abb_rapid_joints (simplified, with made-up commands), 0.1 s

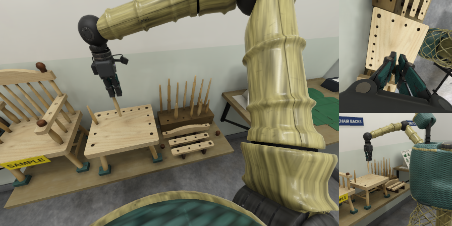R joints 133 25 60 105 127 75 -16, 666 -9 457, -1 -1 -100, -99 17 1, 9. Torso joints 546. Base. Head -24 43. Camera 126 -34 779, 67 -29 -68, -40 -92 0
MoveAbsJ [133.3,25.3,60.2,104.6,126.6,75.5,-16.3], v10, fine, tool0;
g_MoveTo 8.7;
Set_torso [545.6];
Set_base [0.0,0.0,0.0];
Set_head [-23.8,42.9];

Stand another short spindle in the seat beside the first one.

MoveAbsJ [132.1,20.1,61.9,101.3,127.8,74.8,-14.3], v400, fine, tool0;
g_MoveTo 0.0;
Set_head [-23.7,42.9];
